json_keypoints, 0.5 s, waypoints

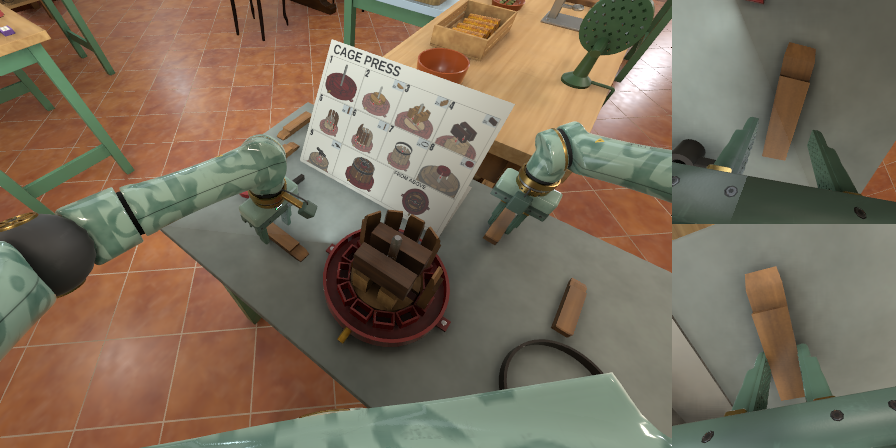R 468 -435 29, -4 8 -100, -75 -67 -2, 29. L 513 71 41, 7 6 -100, -68 74 0, 54. Base. Camera 122 -10 592, 57 -8 -82, -13 -99 0
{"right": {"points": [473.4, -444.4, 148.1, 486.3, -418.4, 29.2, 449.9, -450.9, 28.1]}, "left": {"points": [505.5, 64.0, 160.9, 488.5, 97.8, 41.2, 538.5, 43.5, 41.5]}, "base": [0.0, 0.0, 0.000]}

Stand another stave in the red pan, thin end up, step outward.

{"right": {"points": [435.5, -446.7, 169.4, 449.0, -384.1, 66.0, 435.7, -417.8, 51.3]}, "left": {"points": [505.3, 64.8, 160.5, 488.4, 98.5, 40.8, 538.3, 44.2, 41.1]}, "base": [-0.1, -0.1, 0.001]}
